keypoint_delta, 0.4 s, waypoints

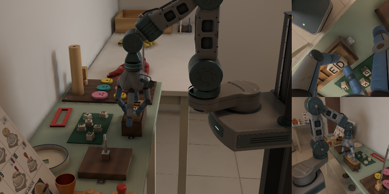R -54 636 1289, -3 100 1, -100 -3 9, 19, tips 0 -17 157, 102 0 154, 0 21 157, -102 0 154. Camera 1577, 0 41 91, 100 1 0

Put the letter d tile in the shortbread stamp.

R501502500508501498488500501t500494500i500500500m500506500r500500500
